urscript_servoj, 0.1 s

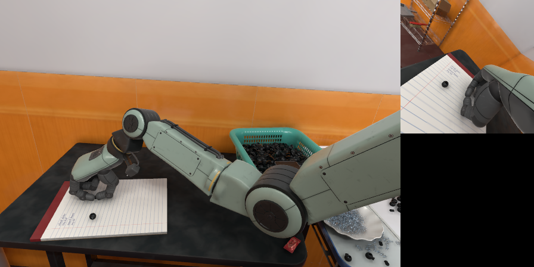R joints -58 34 71 21 -70 -45, 385 642 8, 13 7 -99, -17 98 5, 0, tips 22 44 129, 25 65 131, 8 52 89, -13 48 79. Torso joints 546. Camera -137 355 470, 90 3 -43, 5 -100 5
servoj([-1.0155, 0.5903, 1.2312, 0.3730, -1.2167, -0.7903])
rq_move(255)
set_thumb([0.022, 0.044, 0.129])
set_index([0.025, 0.065, 0.131])
set_middle([0.008, 0.052, 0.089])
set_ring([-0.013, 0.048, 0.079])
set_torso([0.546])

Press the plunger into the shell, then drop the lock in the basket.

rq_move(254)
set_thumb([0.023, 0.048, 0.127])
set_index([0.026, 0.061, 0.129])
set_middle([0.008, 0.051, 0.086])
set_ring([-0.013, 0.048, 0.075])
